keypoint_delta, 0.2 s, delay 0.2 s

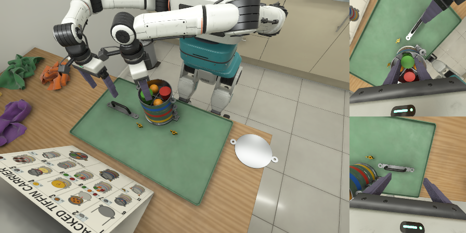R -351 557 488, 0 100 0, -88 0 48, 114. L -148 513 426, 1 100 0, -31 0 95, 47. Base. Camera 679, -6 85 52, 100 7 0

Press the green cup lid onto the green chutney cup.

R500500500 L495515498501501496498501504 B500500500
